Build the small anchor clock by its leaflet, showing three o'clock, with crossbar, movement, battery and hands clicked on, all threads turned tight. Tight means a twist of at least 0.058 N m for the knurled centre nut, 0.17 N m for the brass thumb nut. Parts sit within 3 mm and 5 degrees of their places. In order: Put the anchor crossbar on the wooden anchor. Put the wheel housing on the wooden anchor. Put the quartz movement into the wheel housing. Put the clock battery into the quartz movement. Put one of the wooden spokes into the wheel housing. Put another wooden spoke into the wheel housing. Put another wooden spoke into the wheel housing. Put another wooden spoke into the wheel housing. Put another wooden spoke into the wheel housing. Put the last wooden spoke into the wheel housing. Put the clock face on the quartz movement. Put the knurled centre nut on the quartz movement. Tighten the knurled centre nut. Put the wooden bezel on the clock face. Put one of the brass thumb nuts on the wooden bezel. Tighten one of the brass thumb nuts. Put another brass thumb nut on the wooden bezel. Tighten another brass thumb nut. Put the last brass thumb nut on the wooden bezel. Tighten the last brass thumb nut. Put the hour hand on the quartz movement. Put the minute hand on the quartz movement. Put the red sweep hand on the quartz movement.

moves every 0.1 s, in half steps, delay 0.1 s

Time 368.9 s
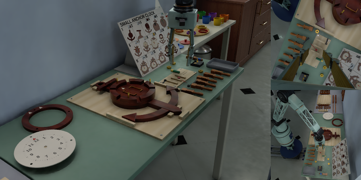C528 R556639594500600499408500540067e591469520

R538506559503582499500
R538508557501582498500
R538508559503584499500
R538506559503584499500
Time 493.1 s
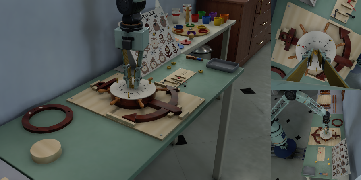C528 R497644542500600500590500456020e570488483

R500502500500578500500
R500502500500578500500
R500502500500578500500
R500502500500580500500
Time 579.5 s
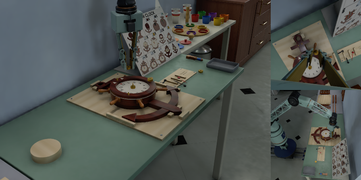C528 R491634568501600501591499542024e568499495

R455502444497472501500
R467514462497488501500
R485522484
R496520494
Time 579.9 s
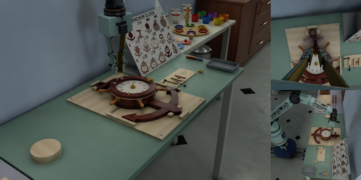C528 R481634556501600501578499563024e563499488

R500512500
hold
hold
hold
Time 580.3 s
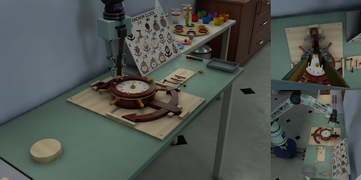C528 R480637556500600500578500563024e562500489

hold
R500500500
R500504500
R500510500
R500514500
R501514498
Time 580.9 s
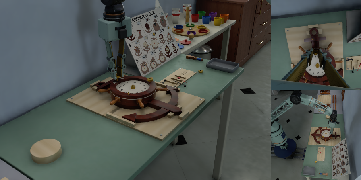C528 R480639556500600500578500563024e562501489

R501514498
R500510500
hold
hold
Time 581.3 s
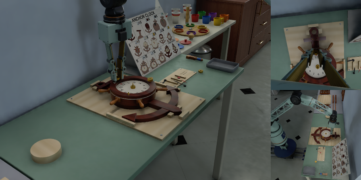C528 R480641555500600500578500563024e561502490

R502504501500534500500
R502504501500568500500
R502504501500582500500
R502502501500582500500
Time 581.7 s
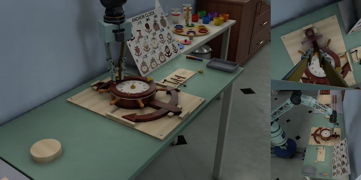C528 R480641555500600500594500534024e562501490

R502502501500580500500
R502502501500582500500
R502502501500582500500
R502502501500582500500
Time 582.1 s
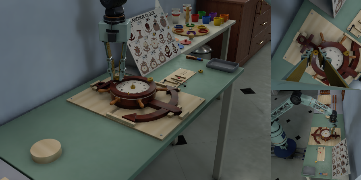C528 R480641555500600500596500473024e562501490

R502502501500582500500
R502502501500582500500
R502502501500580500500
R502502501500582500500
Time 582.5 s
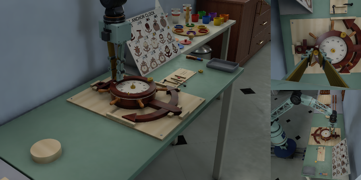C528 R480641555500600500563500423024e562501489

R504502500500582500500
R504502500500582500500
R504502500500582500500
R503502499500582500500
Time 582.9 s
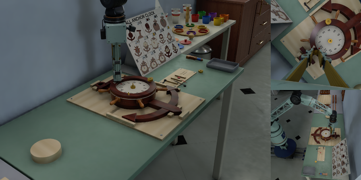C528 R480641556499600500507500400024e562501489

R503502499498582499500
R503502499499582497500
R503502499498582499500
R503502499500580500500
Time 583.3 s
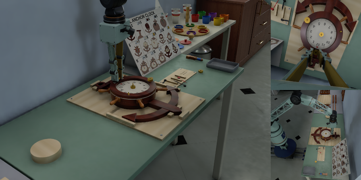C528 R480641556500600500447500415024e562501489

R503502499500582500500
R503502499498582499500
R503502499498582499500
R503502499498582499500
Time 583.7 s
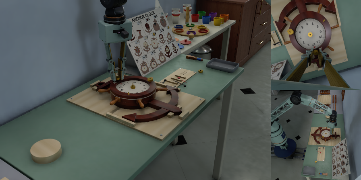C528 R480641556500600500408500461024e562501489

R501502498500580500500
R501502498500580500500
R501502498500582500500
R501502498497582501500
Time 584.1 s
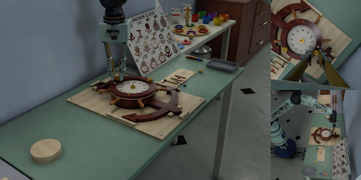C528 R480641556500600501402500522023e561501489

R501502498497582501500
R501502498500582500500
R501502498500582500500
R501502498500580500500
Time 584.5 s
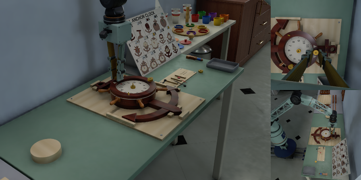C528 R480641556500600501434500575023e561501489

R501502498499580502500
R501502498500582500500
R500502500500580500500
R500502500500580500500
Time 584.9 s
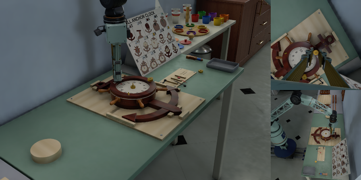C528 R480641556500600501489500599023e561501489

R500502500499580502500
R500502500499570502500
R500502500500540500500
hold
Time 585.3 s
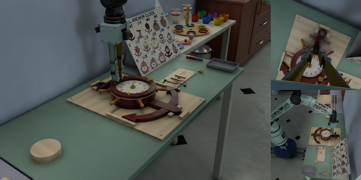C528 R480641555499600501542500591023e562501489

hold
R500502500500500500510
R500502500500500500507
hold
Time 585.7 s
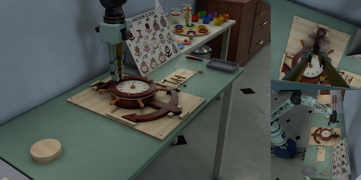C528 R480641555500600500544500590023e561501489

hold
R500500500500498500500
R500498500500476500500
R500498500500444500500
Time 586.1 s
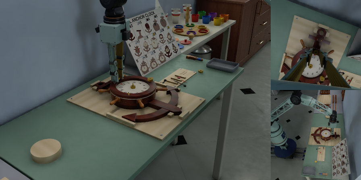C528 R480641555500600500542500591031e561502490

R500498500500424500500
R501498498500420500500
R500500500500422500500
R500500500500422500500
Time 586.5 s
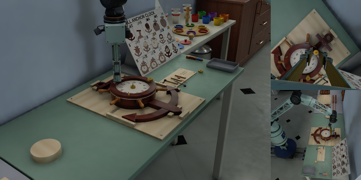C528 R480641555500600500487500599031e562501489

R500500500500422500500
R500500500500422500500
R500500500500422500500
R500500500500422500500
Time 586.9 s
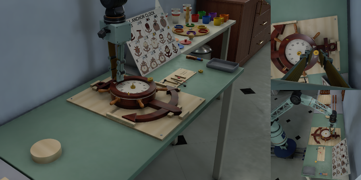C528 R480641555500600500433500574031e562501489

R500500500500422500500
R500500500501422498500
R500500500501422498500
R500500500500420500500
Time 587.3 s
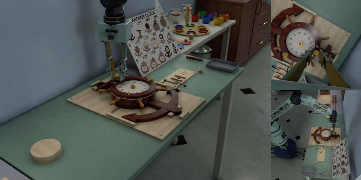C528 R480641555500600500403500523031e562501489

R502500501500420500500
R500500500500422500500
R498500499500422500500
R500500500500422500500
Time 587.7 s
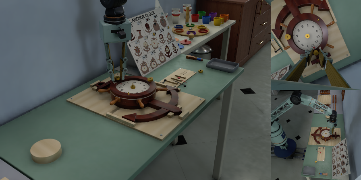C528 R480641555500600500407500463031e562501489

R500500500500422500500
R500500500500422500500
R500500500500422500500
R500500500500422500500
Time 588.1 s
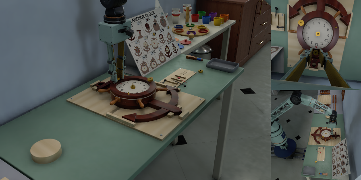C528 R480641555500600500444500417031e562501489

R500500500500422500500
R500502500501422498500
R500500500500422500500
R500500500500422500500
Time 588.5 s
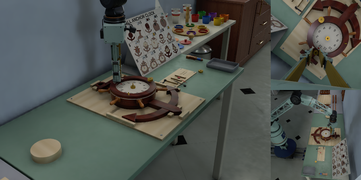C528 R480641555500600500501500400031e561501490

R502500501500422500500
R500500500500422500500
R500500500500422500500
R500500500500422500500
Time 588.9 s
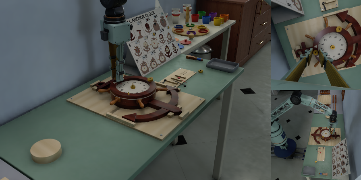C528 R480641556500600500558500418031e562501490

R500500500500422500500
R500500500500422500500
R500500500500422500500
R500500500500426500484
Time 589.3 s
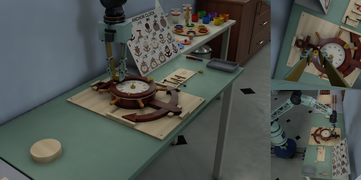C528 R480641555500600500594500465031e562501490

R500500500500452500500
R500500500500482500500
hold
hold
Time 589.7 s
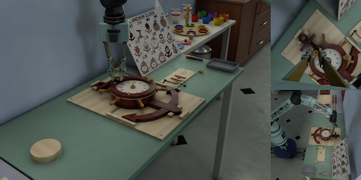C528 R480641555500600500600500494023e561501490

hold
R501500498500504500500
R503500499500530500490
R503502499500562500500
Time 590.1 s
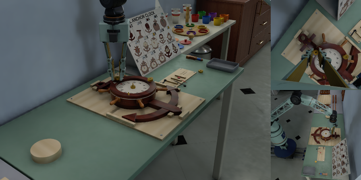C528 R480641555500600500600500491022e561502490

R503502499500578500500
R503502499500580500500
R503502499500580500500
R503502499500580500500
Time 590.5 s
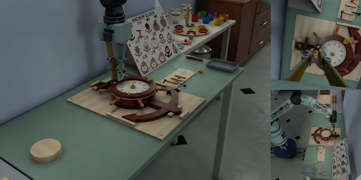C528 R480641555500600500579500439022e561501490

R503502499500582500500
R503502499500582500500
R503502499500580500500
R503502499500580500500
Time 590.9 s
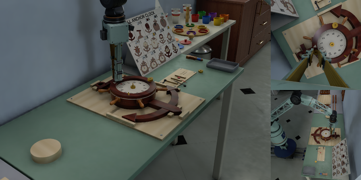C528 R480641556500600500529500404022e562501490

R503502499500580500500
R503502499500580500500
R503502499500580500500
R503502499498580499500
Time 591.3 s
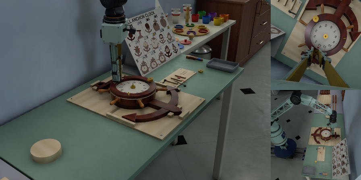C528 R480641556499600501470500405022e562501489

R503502499498582499500
R503502499498580499500
R503502499500580500500
R503502499500580500500
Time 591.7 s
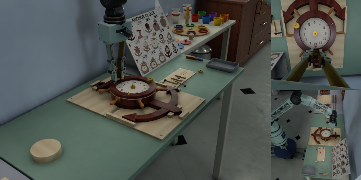C528 R480641556500600500421500438022e562501489

R503502499498580499500
R503502499498580499500
R503502499500582500500
R501502498500582500500
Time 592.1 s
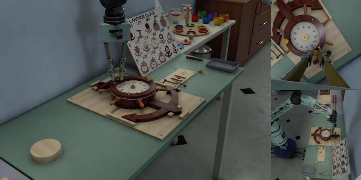C528 R480641556500600501400500494022e561501489

R501502498498580499500
R503502499498580499500
R503500499500580500500
R503500499500580500500
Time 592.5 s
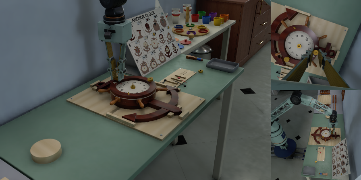C528 R480641556500600501415500552022e561501489

R501500498500580500500
R501500498500580500500
R501500498499580502500
R503500499499582502500
